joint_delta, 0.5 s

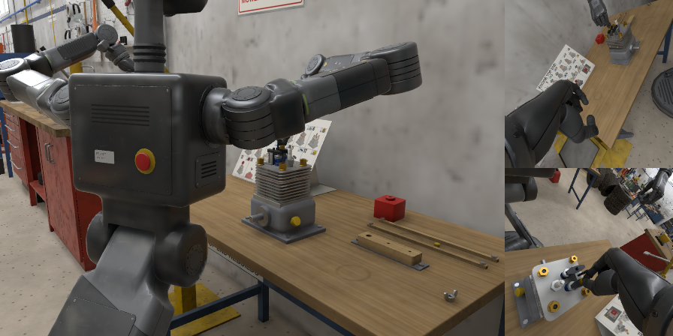R joints 117 47 -107 99 -44 66 121, 427 -127 1012, 0 0 -100, -21 98 0, 0, tips 15 42 124, 16 52 126, 6 45 63, -10 42 56, -22 42 51. L joints 138 76 -109 96 125 -83 -37, 413 363 1113, 0 0 -100, -50 87 1, 12, tips 17 -28 106, 17 -67 108, 6 -43 74, -10 -40 66, -21 -39 59. Torso joints 253. Base. Camera -688 -572 1233, 87 42 -24, 43 -90 -1

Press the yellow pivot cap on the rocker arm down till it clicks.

R493502499502496495497503t501495500i499505499m500499511r500498510l501497509 L500500500500500501500501t500500500i500501500m500500500r500500499l500500500 B500500500
